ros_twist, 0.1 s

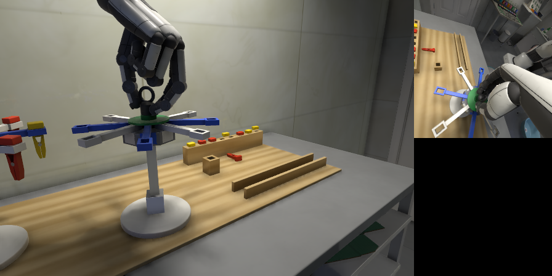R 562 356 257, 9 18 -98, -44 -88 -20, 20, tips 21 45 176, 34 86 178, 9 87 178, -14 60 79, -31 60 72. Base. Camera 64 407 329, 91 -31 -29, -33 -94 -2

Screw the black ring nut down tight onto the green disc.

twist: {linear: {x: -0.004, y: 0.002, z: -0.009}, angular: {x: -0.07, y: 0.00, z: 0.89}}
gripper: {position: 0.021}
thumb: {thumb_x: -0.009, thumb_y: -0.011, thumb_z: 0.000}
index: {index_x: 0.000, index_y: 0.012, index_z: -0.009}
middle: {middle_x: 0.000, middle_y: 0.011, middle_z: -0.009}
ring: {ring_x: 0.000, ring_y: 0.000, ring_z: 0.000}
little: {little_x: 0.000, little_y: 0.000, little_z: 0.000}
cmd_vel: {linear: {x: 0.000, y: 0.000}, angular: {z: 0.00}}
